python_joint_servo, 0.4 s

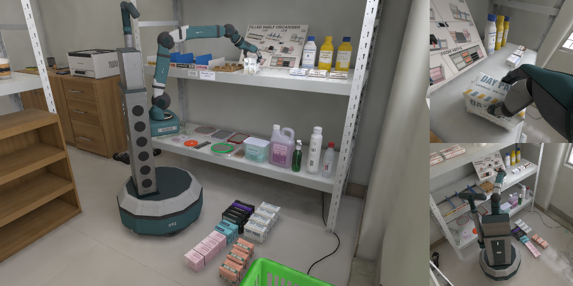R joints 13 3 86 45 44, 623 -96 1014, 37 34 -86, 68 -73 0, 51, tips 15 14 125, 21 80 125, 4 81 125. Torso joints 322. Base. Camera -311 -1660 1253, 36 84 -40, 92 -40 -1
arm.servo_j([0.229, 0.057, 1.493, 0.783, 0.770])
arm.gripper.move(0.051)
arm.move_thumb(0.015, 0.014, 0.125)
arm.move_index(0.021, 0.080, 0.125)
arm.move_middle(0.004, 0.081, 0.125)
torso.move(0.322)
base.move(0.000, 0.000, 0.000)

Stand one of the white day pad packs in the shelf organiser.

arm.servo_j([0.184, 0.089, 1.270, 0.973, 0.773])
arm.gripper.move(0.034)
arm.move_thumb(0.015, 0.022, 0.124)
arm.move_index(0.021, 0.075, 0.125)
arm.move_middle(0.004, 0.076, 0.124)
